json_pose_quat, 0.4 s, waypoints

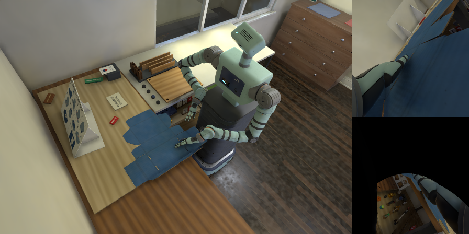R 281 -109 805, 37 7 -92, 82 43 37, 25, tips 46 87 63, 23 120 81, 3 129 86. L 452 66 781, 31 -2 -95, -89 35 -29, 24, tips 47 -87 62, 22 -119 84, 4 -129 86. Base. Camera 1027 531 2050, -42 -45 -79, -80 60 9
{"right": {"position": [0.281, -0.109, 0.805], "rotation": [0.144, 0.516, 0.834, 0.131], "gripper": 0.025, "thumb": [0.046, 0.087, 0.063], "index": [0.023, 0.120, 0.081], "middle": [0.003, 0.129, 0.086]}, "left": {"position": [0.452, 0.066, 0.781], "rotation": [0.121, -0.561, 0.813, -0.096], "gripper": 0.024, "thumb": [0.047, -0.087, 0.062], "index": [0.022, -0.119, 0.084], "middle": [0.004, -0.129, 0.086]}, "base": [0.000, 0.000, 0.000]}

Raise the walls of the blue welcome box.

{"right": {"position": [0.293, -0.122, 0.763], "rotation": [0.142, 0.509, 0.838, 0.132], "gripper": 0.024, "thumb": [0.048, 0.087, 0.063], "index": [0.023, 0.120, 0.082], "middle": [0.004, 0.129, 0.086]}, "left": {"position": [0.451, 0.067, 0.762], "rotation": [0.120, -0.560, 0.814, -0.095], "index": [0.022, -0.121, 0.081], "middle": [0.003, -0.130, 0.085]}, "base": [0.000, 0.000, 0.001]}
